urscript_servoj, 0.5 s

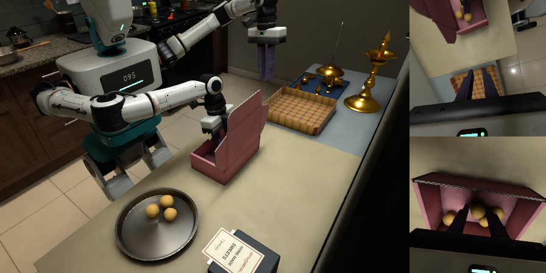R joints 97 -7 -93 71 -96 84 -106, 505 108 23, 25 2 -97, -8 100 0, 47. L joints 139 56 -118 85 -66 98 -70, 479 364 217, 14 -6 -99, -98 10 -15, 23. Torso joints 268. Camera 923 -416 613, -56 56 -60, 73 68 -5
servoj([1.6900, -0.1167, -1.6260, 1.2351, -1.6828, 1.4706, -1.8567]) # right
rq_move(161) # right
servoj([2.4326, 0.9812, -2.0565, 1.4869, -1.1465, 1.7075, -1.2227]) # left
rq_move(209) # left
set_torso([0.268])

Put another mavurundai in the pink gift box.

servoj([1.7727, -0.0790, -1.5634, 1.2958, -1.6232, 1.5487, -1.8369]) # right
servoj([2.4314, 0.9796, -2.0565, 1.4853, -1.1461, 1.7073, -1.2229]) # left
